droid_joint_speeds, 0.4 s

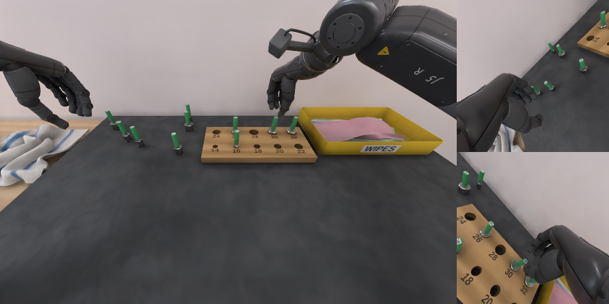R joints 129 36 -80 88 -102 80 -143, 659 -133 110, 6 -2 -100, 96 28 6, 24, tips 15 27 124, 21 66 125, 4 67 125, -13 67 122, -28 68 109. L joints 139 64 -78 102 93 -91 28, 543 310 152, 0 0 -100, -98 20 0, 31, tips 15 -24 124, 21 -70 125, 4 -70 126, -13 -70 122, -28 -73 109. Torso joints 73. Base. Head 0 22. Camera 273 1 306, 73 0 -68, 0 -100 0

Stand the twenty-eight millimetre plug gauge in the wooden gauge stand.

[0.04, 0.26, 0.04, 0.18, 0.06, 0.11, 0.03, 0.68, 0.000, -0.012, 0.000, 0.000, 0.010, 0.000, 0.000, 0.007, 0.000, 0.000, 0.010, 0.000, 0.000, 0.011, 0.000, -0.10, -0.28, -0.05, -0.12, -0.15, 0.10, 0.18, 0.77, -0.001, -0.010, 0.000, 0.000, 0.008, 0.000, 0.000, 0.015, -0.003, 0.000, 0.014, 0.000, 0.000, 0.015, 0.000, 0.000, 0.000, 0.000, 0.000, 0.00, 0.00]
